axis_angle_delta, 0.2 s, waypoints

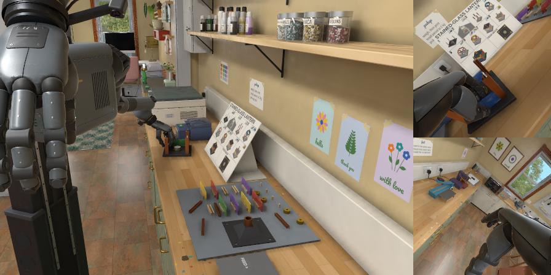R 479 -500 530, -1 0 -100, 50 -87 -1, 96, tips 17 -13 122, 29 106 123, 6 107 125, -18 107 121. L -14 748 50, 10 4 -99, -94 -31 -11, 16, tips 17 -30 124, 25 -63 124, 6 -63 124, -13 -40 66. Base. Camera 740 -762 660, -31 89 -32, 94 33 0

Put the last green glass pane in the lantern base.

right position: -0.1 -0.1 0.0; rotation: 0.06 -0.91 0.41 0.2; thumb: 0.0 0.0 0.0
left position: 0.1 0.0 4.8; gripper: 1.7; thumb: 0.0 0.0 0.0; index: 0.0 -0.1 0.0; middle: 0.0 0.0 0.0; ring: 0.0 -0.1 -0.1
base: 0.0 0.0 0.0
